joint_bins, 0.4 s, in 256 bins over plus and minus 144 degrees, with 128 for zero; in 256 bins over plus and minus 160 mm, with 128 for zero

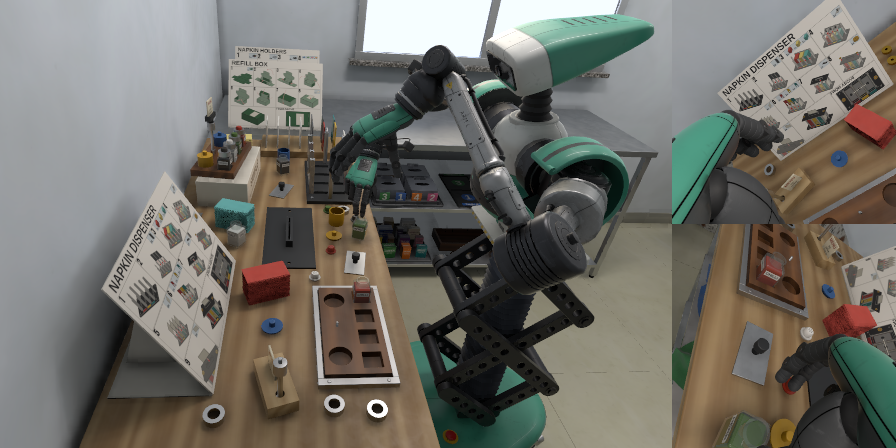R joints 65 82 -69 133 91 -49 -20, 372 -172 114, 1 0 -100, 41 91 0, 58, tips 15 10 124, 23 83 125, 7 83 125, -10 41 66, -21 39 59. L joints 99 54 -51 121 77 -107 58, 442 178 390, 0 0 -100, -100 0 0, 96, tips 15 12 123, 21 -106 124, 4 -106 125, -13 -107 122, -28 -104 102. Torso joints 236. Base. Camera 590 934 751, -11 -84 -53, -99 9 7

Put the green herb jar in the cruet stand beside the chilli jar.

127 129 127 127 130 129 123 153 128 128 128 128 128 128 128 128 128 128 128 128 128 128 128 128 128 128 128 128 128 128 255 128 128 128 128 128 128 128 128 128 128 128 128 128 128 128 128 128 128 128
